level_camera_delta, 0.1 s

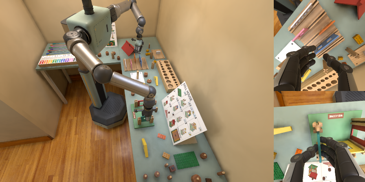R 91 906 479, 0 100 7, -16 -7 98, 0, tips 0 -10 145, 23 8 146, 0 8 146, -23 8 146. L 41 841 1249, 1 100 0, 60 0 80, 20, tips 0 19 145, 23 -18 147, 0 -18 147, -23 -18 147. Base. Camera 1035, 2 78 63, 100 -2 0

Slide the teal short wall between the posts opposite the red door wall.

R500518500500500500500t500522488i500488494m500479489r500487494 L500500500500500500501t500500500i500500500m500499500r500500500 B500500500
